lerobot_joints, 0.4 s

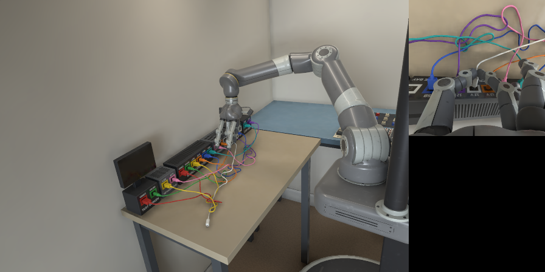R joints 55 56 74 88 -73 91 -103, 639 -82 62, -3 14 -99, -14 98 14, 0, tips 0 -11 177, 30 97 175, 0 8 179, -30 97 175. Torso joints 606. Base. Camera -143 940 653, 63 -67 -40, -76 -64 -13
{"j1.pos": 55.4, "j2.pos": 56.4, "j3.pos": 73.9, "j4.pos": 88.0, "j5.pos": -73.5, "j6.pos": 90.6, "j7.pos": -103.2, "grip.pos": 0, "thumb_x.pos": 0.0, "thumb_y.pos": -10.8, "thumb_z.pos": 176.5, "index_x.pos": 30.3, "index_y.pos": 97.5, "index_z.pos": 175.3, "middle_x.pos": 0.0, "middle_y.pos": 8.2, "middle_z.pos": 179.2, "ring_x.pos": -30.3, "ring_y.pos": 97.5, "ring_z.pos": 175.3, "t1.pos": 606.2, "forward.pos": 0.0, "left.pos": 0.0, "turn_left.pos": 0.0}

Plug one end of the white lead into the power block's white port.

{"j1.pos": 54.3, "j2.pos": 57.2, "j3.pos": 74.0, "j4.pos": 86.4, "j5.pos": -74.6, "j6.pos": 91.3, "j7.pos": -103.5, "grip.pos": 0, "thumb_x.pos": 0.0, "thumb_y.pos": 14.3, "thumb_z.pos": 163.5, "index_x.pos": 30.3, "index_y.pos": 95.4, "index_z.pos": 175.5, "middle_x.pos": 0.0, "middle_y.pos": -28.9, "middle_z.pos": 156.1, "ring_x.pos": -30.3, "ring_y.pos": 94.6, "ring_z.pos": 176.3, "t1.pos": 605.4, "forward.pos": -0.2, "left.pos": 0.0, "turn_left.pos": 0.0}
